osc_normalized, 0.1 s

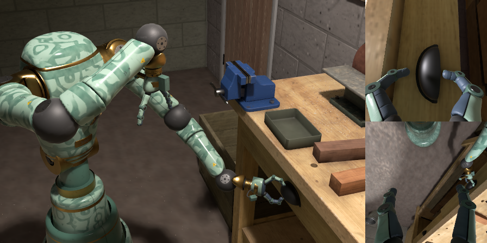R 357 23 379, 0 0 -100, 0 100 0, 83, tips 0 -50 96, 0 49 97. L 546 336 52, 93 36 0, 0 1 -100, 42, tips 0 27 84, 0 -26 85. Camera 960 -560 839, -58 65 -50, 75 66 -2

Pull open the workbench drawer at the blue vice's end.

[0.000, 0.000, 0.000, 0.000, 0.000, 0.000, -1.00, 0.000, 0.000, 0.000, 0.000, 0.000, 0.000, 0.019, 0.026, 0.002, 0.000, 0.000, 0.000, 0.04, 0.000, -0.018, -0.003, 0.000, 0.021, -0.001]
